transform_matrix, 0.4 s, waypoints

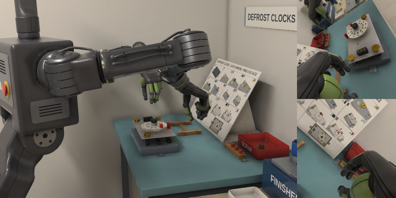R 547 -129 128, 3 -2 -100, 97 -25 3, 20, tips 15 29 124, 23 64 125, 7 64 125, -10 41 66, -21 39 59. L 568 192 130, 1 0 -100, 9 100 0, 47, tips 15 -16 124, 23 -78 126, 6 -78 125, -10 -41 66, -22 -39 60. Base. Camera -305 -1091 514, 54 80 -24, 82 -57 -3
right matrix: 0.252 0.967 0.027 0.547 0.968 -0.251 -0.017 -0.129 -0.010 0.031 -0.999 0.128; gripper: 0.020; thumb: 0.015 0.029 0.124; index: 0.023 0.064 0.125; middle: 0.007 0.064 0.125; ring: -0.010 0.041 0.066; little: -0.021 0.039 0.059
left matrix: -0.996 0.089 0.009 0.568 0.089 0.996 0.000 0.192 -0.009 0.001 -1.000 0.130; gripper: 0.047; thumb: 0.015 -0.016 0.124; index: 0.023 -0.078 0.126; middle: 0.006 -0.078 0.125; ring: -0.010 -0.041 0.066; little: -0.022 -0.039 0.060
base: 0.000 0.000 0.000

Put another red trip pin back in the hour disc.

right matrix: 0.286 0.958 0.015 0.628 0.958 -0.286 0.003 -0.213 0.007 0.014 -1.000 0.115; index: 0.024 0.064 0.125; ring: -0.010 0.040 0.066; little: -0.021 0.039 0.060
left matrix: -0.996 0.089 0.009 0.568 0.089 0.996 -0.001 0.192 -0.009 0.000 -1.000 0.130; gripper: 0.048; index: 0.023 -0.079 0.126; ring: -0.010 -0.041 0.065
